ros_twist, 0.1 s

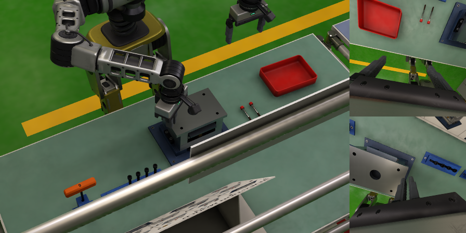R 516 -159 1098, 0 0 -100, 47 -88 0, 8. L 371 224 1131, 0 0 -100, -11 -99 0, 110. Base. Camera 1295 -699 2374, -49 35 -80, 56 83 2

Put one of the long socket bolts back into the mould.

right_twist: {linear: {x: 0.051, y: -0.178, z: -0.009}, angular: {x: -0.07, y: -0.02, z: -1.71}}
right_gripper: {position: 0.012}
left_twist: {linear: {x: 0.000, y: 0.000, z: 0.000}, angular: {x: 0.00, y: 0.00, z: 0.00}}
left_gripper: {position: 0.110}
cmd_vel: {linear: {x: 0.000, y: 0.000}, angular: {z: 0.00}}
